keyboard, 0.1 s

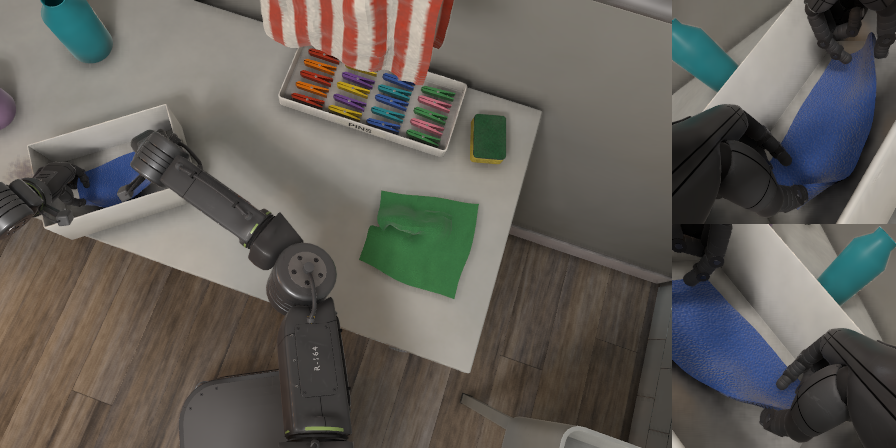R -343 928 346, -3 100 -8, -58 4 81, 12, tips 13 22 104, 13 57 105, 5 36 62, -8 34 55, -18 33 50. L -476 924 289, 7 100 -5, -7 -5 -100, 12, tips 12 -22 105, 13 -56 105, 5 -37 63, -8 -34 55, -18 -32 50. Camera 970, 1 97 24, 100 -1 0

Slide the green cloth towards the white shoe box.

R> r6 s1 x1 L> r5 s1 i1 x1
